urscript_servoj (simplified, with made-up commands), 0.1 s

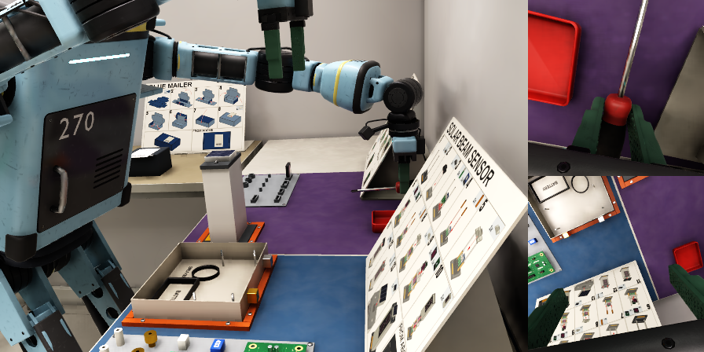R joints 124 2 -79 69 -80 105 -111, 498 29 368, 0 0 -100, 0 100 0, 110. L joints 98 28 -91 39 88 -78 21, 646 355 60, 0 1 -100, -17 99 1, 26. Torso joints 461. Base. Camera 776 -779 428, -37 89 -28, 93 36 -9
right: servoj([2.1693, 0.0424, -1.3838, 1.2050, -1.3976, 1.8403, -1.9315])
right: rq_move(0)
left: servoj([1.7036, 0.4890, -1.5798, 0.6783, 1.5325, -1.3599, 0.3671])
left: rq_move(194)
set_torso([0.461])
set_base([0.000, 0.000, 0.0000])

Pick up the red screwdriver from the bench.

left: servoj([1.7047, 0.4932, -1.5795, 0.6848, 1.5319, -1.3625, 0.3702])
left: rq_move(255)
